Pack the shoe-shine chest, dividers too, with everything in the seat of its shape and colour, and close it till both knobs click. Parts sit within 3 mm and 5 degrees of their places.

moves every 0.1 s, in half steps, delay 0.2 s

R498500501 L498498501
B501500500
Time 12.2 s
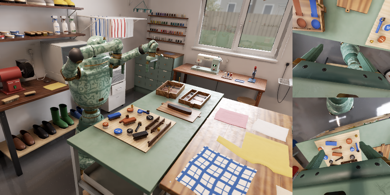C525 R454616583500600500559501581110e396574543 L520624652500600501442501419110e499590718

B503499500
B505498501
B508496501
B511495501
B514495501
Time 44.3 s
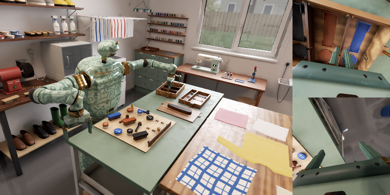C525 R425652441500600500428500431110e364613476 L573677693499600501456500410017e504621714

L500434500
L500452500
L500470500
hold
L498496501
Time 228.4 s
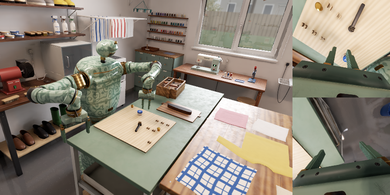C525 R422652441500600500428500431110e362613477 L509665545500600501401500513032e526604615

L470560445497512500500
L485552472
L493536490497502500500
L496518498
hold
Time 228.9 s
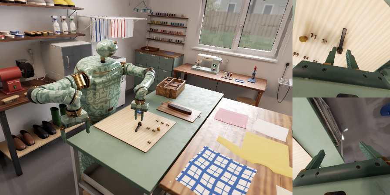C525 R422652441500600500428500431110e362613477 L499676526500600501404500528032e515615597

hold
L500500500
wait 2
L498512501
L501524502
L501538502
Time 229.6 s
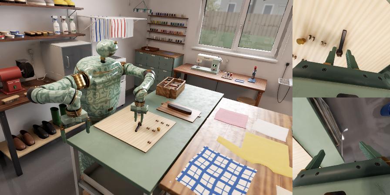C525 R422652441500600500428500431110e362613477 L499679526500600500404500528032e515616596

L501544502
L501538502
L501522502
L500510503
L500502500
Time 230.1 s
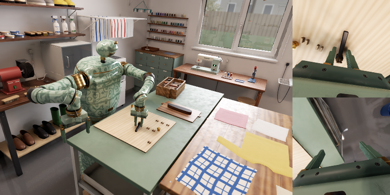C525 R422652441500600500428500431110e362613477 L499688526500600500404500528032e514622596

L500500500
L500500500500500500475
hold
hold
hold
